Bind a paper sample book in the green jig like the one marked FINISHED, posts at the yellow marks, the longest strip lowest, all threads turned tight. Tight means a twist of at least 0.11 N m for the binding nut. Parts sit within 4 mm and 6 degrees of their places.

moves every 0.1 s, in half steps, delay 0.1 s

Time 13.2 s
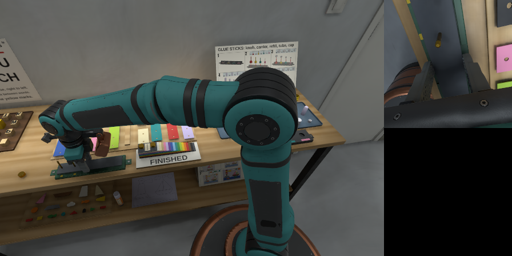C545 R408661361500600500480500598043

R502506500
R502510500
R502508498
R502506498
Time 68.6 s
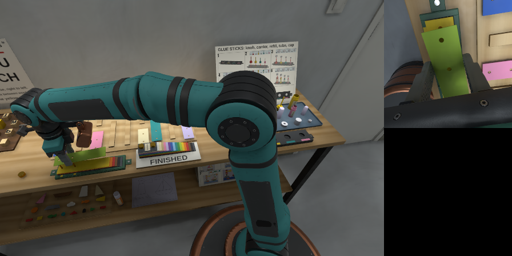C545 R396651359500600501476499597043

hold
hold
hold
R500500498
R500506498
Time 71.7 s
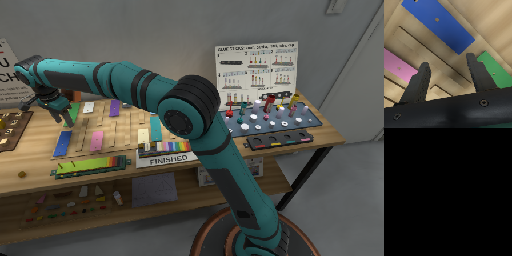C545 R376647402500600499406501533053

R449546617502420501500
R460554594502436502500
R471554568502454500500
R485536537502474502500
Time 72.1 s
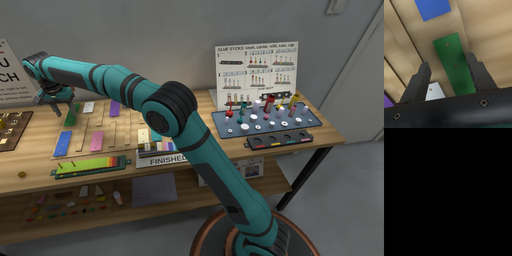C545 R367655422500600500401500488053

R496516516
hold
R502496500500500500500
hold
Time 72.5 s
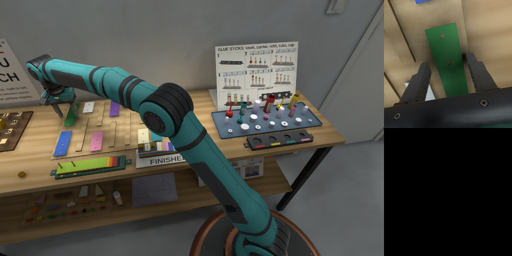C545 R366658425500600500402500480053

hold
hold
hold
hold
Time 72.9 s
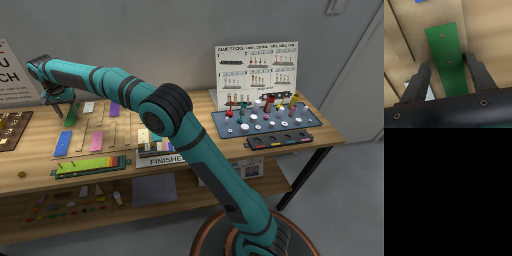C545 R366659425500600500402500480053

R503508496
R503520496
R503524496
R502520498
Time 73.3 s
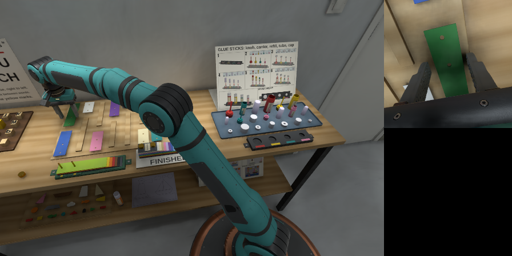C545 R366661425500600500402500480053

R502510498
R502502498500500502486
hold
hold
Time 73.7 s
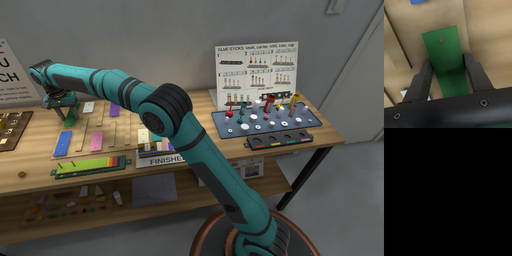C545 R366663425500600500402500480043

hold
hold
R502496498502500500495
hold
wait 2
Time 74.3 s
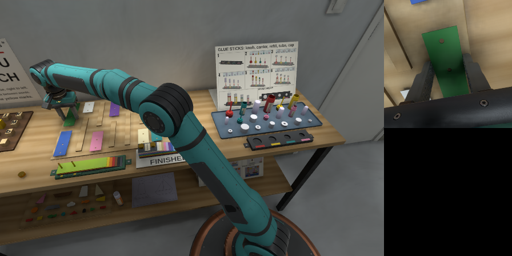C545 R366663425499600500402500480043

hold
R506478491500506500500
R511456478500514500500
R525430446500536500500
R539422413500556500500
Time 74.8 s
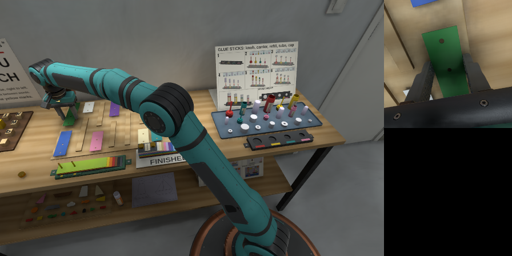C545 R366661424500600500401500483043

R554430384500576500500
R561446368500588500500
R566466360498594500500
R566480358498596498500
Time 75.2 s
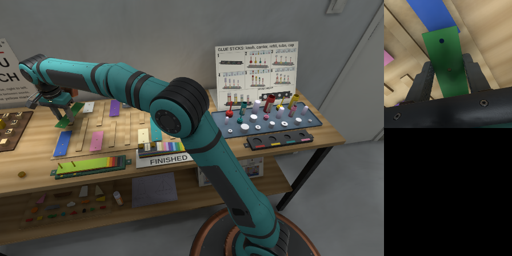C545 R374650407499600501403499522043

R567492356497596499500
R566498355499598498500
R566504356500596500500
R565508362500594500500
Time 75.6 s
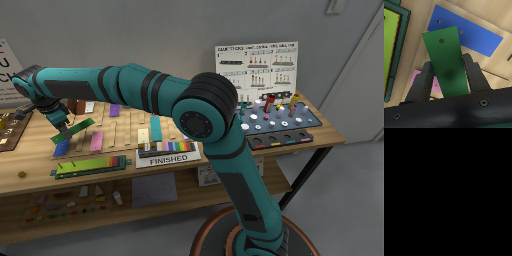C545 R385648383500600500430499572043

R555516382498578499500
R542520407498562499500
R526516444498536499500
hold
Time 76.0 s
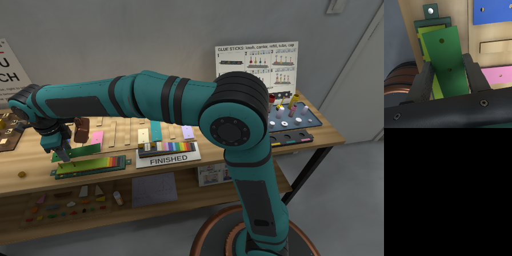C545 R394650362500600501472499596043

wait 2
R502498498500500500500
R502498498
R500502498
R500506498
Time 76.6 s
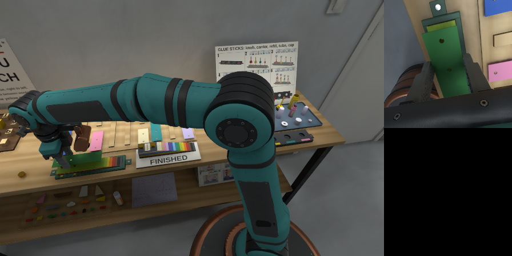C545 R396652358500600500480500598043

R500510498
R500512498
R502520498
R502530500
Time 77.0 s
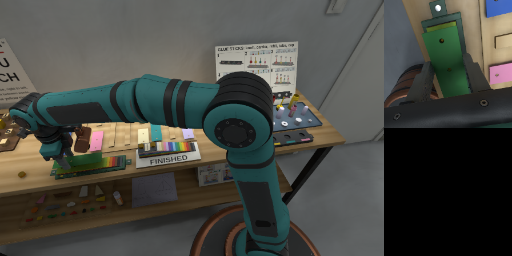C545 R395653358500600500480500598043

R502534500
R502528500
R502516498
R502504498500502500510
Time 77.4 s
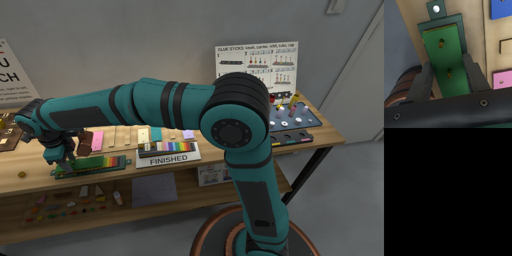C545 R395659358500600500480500598043

R502498498500502500507
hold
hold
hold
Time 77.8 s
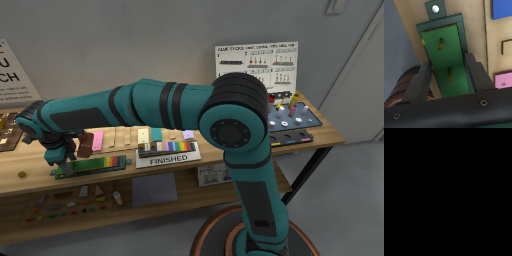C545 R395660358500600500481500598050

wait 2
R502478498
R506458501500496502500
R524438513500484502500
R549436530500470500500
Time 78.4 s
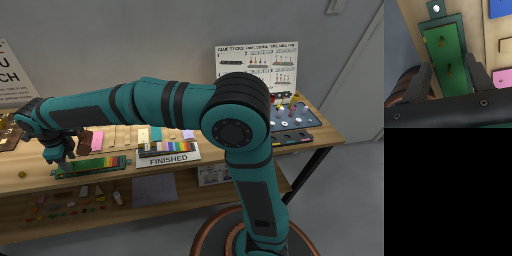C545 R396656359500600500479500598050

R583448552500450500500
R606462567500436500500
R620476575500426500500
R624484580503422499500
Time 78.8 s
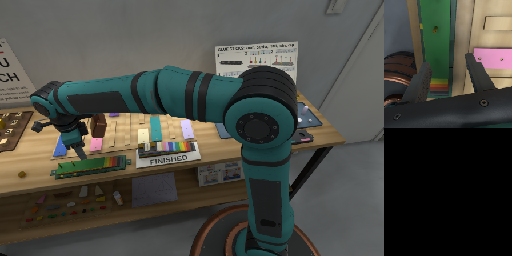C545 R409648368500600500452500588050

R624490580503422499500
R627494582501422498500
R626498581500422500500
R627502582502422499500
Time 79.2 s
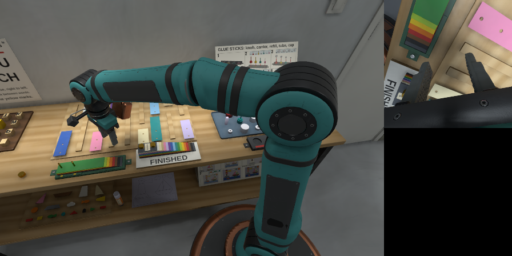C545 R430647381500600500418500557050

R626506581502422499500
R624514580502422499500
R619530575502426499500
R608546570502432500500
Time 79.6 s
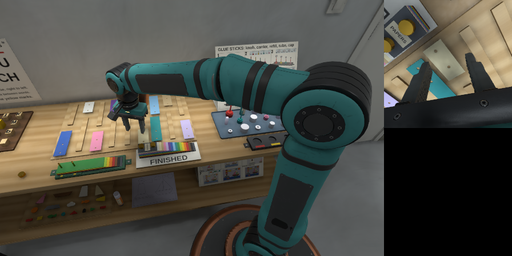C545 R451648395500600500401500514050

R589552555502446500500
R565550541502460498500
R538534524502476498500
R519516511
